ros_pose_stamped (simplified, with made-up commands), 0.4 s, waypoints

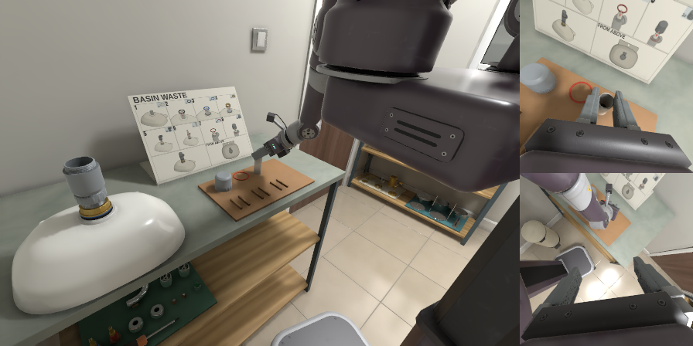R 318 -140 418, 26 35 -90, 94 -31 15, 94. L 525 124 88, 62 45 -64, 60 -80 1, 27. Camera -181 443 458, 78 -37 -50, -39 -92 6
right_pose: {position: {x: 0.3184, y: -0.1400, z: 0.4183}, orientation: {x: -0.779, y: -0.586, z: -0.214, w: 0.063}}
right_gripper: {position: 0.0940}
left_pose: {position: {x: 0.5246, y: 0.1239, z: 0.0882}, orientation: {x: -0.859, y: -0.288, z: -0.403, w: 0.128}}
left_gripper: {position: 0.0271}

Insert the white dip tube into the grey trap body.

right_pose: {position: {x: 0.3186, y: -0.1400, z: 0.4183}, orientation: {x: -0.779, y: -0.586, z: -0.214, w: 0.063}}
left_pose: {position: {x: 0.5238, y: 0.1255, z: 0.1132}, orientation: {x: -0.859, y: -0.288, z: -0.403, w: 0.128}}
left_gripper: {position: 0.0172}
